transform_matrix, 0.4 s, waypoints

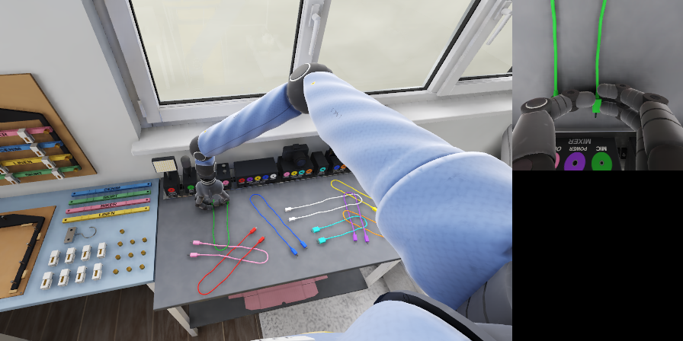R 786 19 1, 0 0 -100, 15 99 0, 3, tips 0 -15 157, 15 8 159, -15 14 159. Base. Head -16 49. Camera 134 42 959, 63 -21 -75, -28 -96 4
matrix: -0.988 0.154 0.000 0.786 0.154 0.988 -0.005 0.019 0.000 -0.005 -1.000 0.001; gripper: 0.003; thumb: 0.000 -0.015 0.157; index: 0.015 0.008 0.159; middle: -0.015 0.014 0.159
base: 0.000 0.000 0.000
head: -0.284 0.851

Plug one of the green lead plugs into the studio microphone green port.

matrix: -0.989 0.146 -0.005 0.785 0.146 0.989 0.013 0.022 0.007 0.012 -1.000 0.039; gripper: 0.000; thumb: 0.000 0.001 0.147; index: 0.015 -0.007 0.151; middle: -0.015 -0.002 0.151
